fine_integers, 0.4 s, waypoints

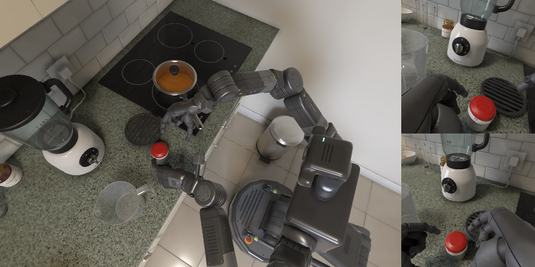R 633 99 150, -10 53 -84, 98 19 0, 49, tips 15 3 125, 15 90 126, 6 43 74, -10 39 65, -22 40 58. L 622 170 87, 50 -57 -65, -76 -65 -1, 51, tips 15 -2 124, 15 -92 126, 6 -43 74, -10 -41 64, -22 -39 58. Camera 452 322 775, 16 -39 -91, -87 -50 6
63262,9876,14985,-16918,-20471,-5017,4889,1485,276,12460,1485,9003,12599,616,4326,7401,-1011,3894,6463,-2205,3980,5809,62170,16985,8714,23469,-10797,10803,5129,1488,-152,12436,1532,-9213,12556,614,-4349,7386,-978,-4107,6434,-2161,-3935,5828

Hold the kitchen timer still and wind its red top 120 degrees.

61809,8362,16907,-15801,-20809,-4931,4865,1492,286,12463,1481,8985,12600,617,4327,7426,-1011,3901,6495,-2194,3987,5859,55677,17464,11377,22784,-11717,10404,5165,1568,-122,12430,1539,-9277,12546,615,-4382,7367,-973,-4031,6610,-2079,-3945,5961
